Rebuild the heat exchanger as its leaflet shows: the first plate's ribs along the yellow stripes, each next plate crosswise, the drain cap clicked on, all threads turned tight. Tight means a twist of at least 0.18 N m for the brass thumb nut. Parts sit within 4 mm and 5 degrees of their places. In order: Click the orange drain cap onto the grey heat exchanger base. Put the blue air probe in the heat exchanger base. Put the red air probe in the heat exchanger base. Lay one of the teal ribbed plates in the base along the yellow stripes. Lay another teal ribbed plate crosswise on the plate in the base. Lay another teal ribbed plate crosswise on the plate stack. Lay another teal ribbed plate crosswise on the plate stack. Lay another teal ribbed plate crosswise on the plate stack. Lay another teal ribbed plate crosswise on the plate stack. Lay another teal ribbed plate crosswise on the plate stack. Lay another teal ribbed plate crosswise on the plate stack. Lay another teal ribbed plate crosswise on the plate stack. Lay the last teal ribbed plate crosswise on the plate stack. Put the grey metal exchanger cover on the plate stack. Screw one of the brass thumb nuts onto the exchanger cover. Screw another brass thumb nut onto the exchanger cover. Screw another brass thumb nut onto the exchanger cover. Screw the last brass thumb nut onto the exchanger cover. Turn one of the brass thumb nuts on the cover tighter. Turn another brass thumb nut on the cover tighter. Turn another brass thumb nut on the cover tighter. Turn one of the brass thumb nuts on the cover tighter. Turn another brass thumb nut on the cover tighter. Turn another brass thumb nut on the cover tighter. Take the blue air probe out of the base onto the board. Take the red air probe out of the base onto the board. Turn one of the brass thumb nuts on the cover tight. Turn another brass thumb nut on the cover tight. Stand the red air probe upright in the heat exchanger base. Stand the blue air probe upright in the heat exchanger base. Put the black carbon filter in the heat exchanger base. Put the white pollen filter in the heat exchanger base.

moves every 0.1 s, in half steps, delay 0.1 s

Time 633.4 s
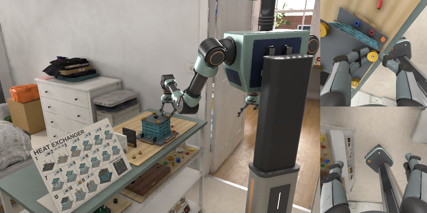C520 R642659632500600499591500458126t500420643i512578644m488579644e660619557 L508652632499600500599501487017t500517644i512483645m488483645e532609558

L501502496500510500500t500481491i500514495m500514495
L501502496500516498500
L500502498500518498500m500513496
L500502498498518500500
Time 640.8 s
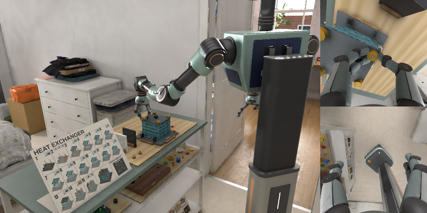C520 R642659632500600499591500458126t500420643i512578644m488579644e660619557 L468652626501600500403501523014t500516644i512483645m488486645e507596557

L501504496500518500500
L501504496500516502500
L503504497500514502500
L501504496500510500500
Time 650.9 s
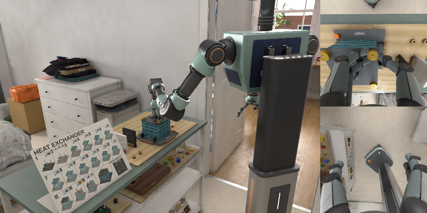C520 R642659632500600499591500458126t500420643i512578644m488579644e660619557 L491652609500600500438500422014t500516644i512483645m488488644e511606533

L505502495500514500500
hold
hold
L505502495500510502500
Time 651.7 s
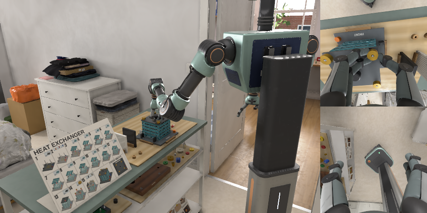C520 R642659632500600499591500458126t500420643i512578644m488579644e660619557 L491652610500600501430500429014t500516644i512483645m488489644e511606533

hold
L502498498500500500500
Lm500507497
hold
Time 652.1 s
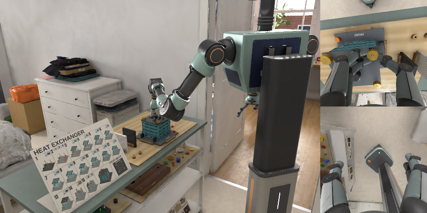C520 R642659632500600499591500458126t500420643i512578644m488579644e660619557 L491652610500600500430500429014t500516644i512483645m488489644e511606533

hold
Lt500489496i500511497m500504499
Lt500498500i500502500m500501500
Lt500501500i500499500m500499500
Lt500502500i500498500m500497500
L503498497t500503500i500497500m500496500
Li500497500
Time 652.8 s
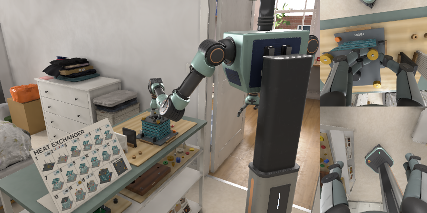C520 R642659632500600499591500458126t500420643i512578644m488579644e660619557 L491652610500600500430500429018t500519644i512481645m488487645e511606533

Lt500502499i500497500
Lt500500499m500498499
L502498498i500498500
hold
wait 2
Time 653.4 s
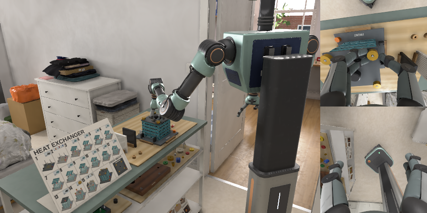C520 R642659632500600499591500458126t500420643i512578644m488579644e660619557 L491652610500600500430500429023t500521644i512478645m488483644e511606533

L505452497500502500500m500501500
L504414499500496500500
L499426512500462502500t500501501i500501501m500497501
L498460528500426500500t500503501i500500501m500495502
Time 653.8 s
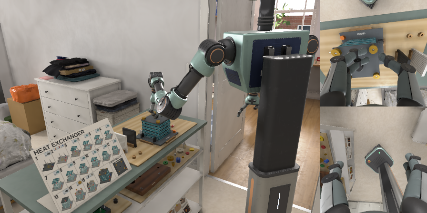C520 R642659632500600499591500458126t500420643i512578644m488579644e660619557 L491641610500600501433500426023t500521644i512477645m488483644e508604534

L498484538500404500500t500503501m500494502
L495500542500396500500t500503501i500499501
L495508540500396500500m500497501
L496506536500394500500
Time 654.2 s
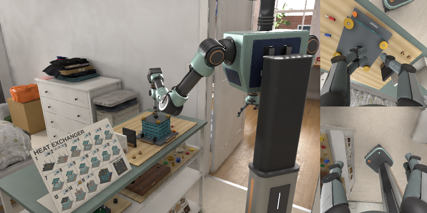C520 R642659632500600499591500458126t500420643i512578644m488579644e660619557 L490639618500600500498500400029t500524645i512477646m488478646e510604544

L496506536502392502500
L496506536502394502500
L497506534502394500500
L496504536502392500500
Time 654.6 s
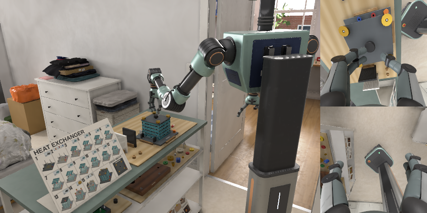C520 R642659632500600499591500458126t500420643i512578644m488579644e660619557 L488641627500600500571500429031t500524645i512476647m488477646e514603553

L496506536502394500500
L496506536500392500500
L497506534500392500500
L496504536502392502500
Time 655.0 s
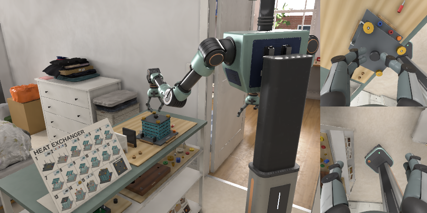C520 R642659632500600499591500458126t500420643i512578644m488579644e660619557 L487643635500600499600500501031t500524645i512476647m488477646e516600562

L496506536502392502500
L496506536502394500500
L496508538502394500500
L496512538500394500500
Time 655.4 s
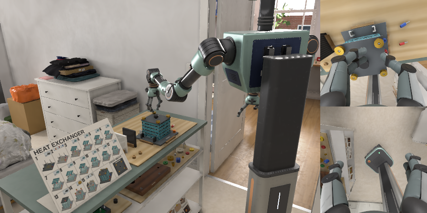C520 R642659632500600499591500458126t500420643i512578644m488579644e660619557 L486645643500600500569500573031t500524645i512476647m488477646e518596570

L498524526500408500500
L501530513502430502500
L500520502502460502500
hold
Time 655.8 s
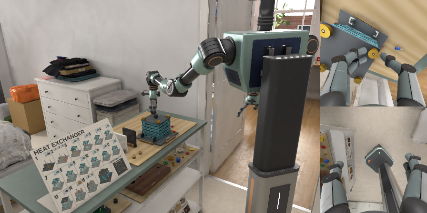C520 R642659632500600499591500458126t500420643i512578644m488579644e660619557 L485650649500600499514501599031t500524645i512476647m488477646e520591576

hold
hold
L502498498500500500500
hold
L504498499500502500500
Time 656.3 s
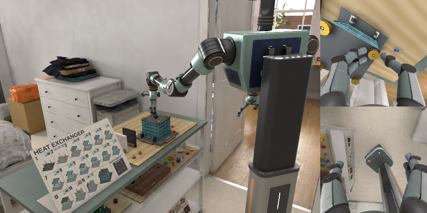C520 R642659632500600499591500458126t500420643i512578644m488579644e660619557 L485651649500600500512500599031t500524645i512476647m488477646e520591577

L504498499500504500500
L502502498500504498500
L502510498
L502512498
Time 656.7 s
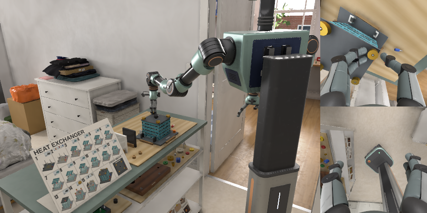C520 R642659632500600499591500458126t500420643i512578644m488579644e660619557 L485651649500600500514500599031t500524645i512476647m488477646e520591577

hold
Li500499500
hold
Li500499501m500499501
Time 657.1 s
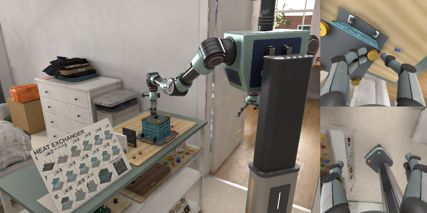C520 R642659632500600499591500458126t500420643i512578644m488579644e660619557 L485652649500600500514500599031t500524645i512476646m488477646e520591577

Lt500492501i500507501m500508501
Lt500489500i500511500m500511500
Lt500492500i500508500m500508500
Lt500494498i500505499m500505499
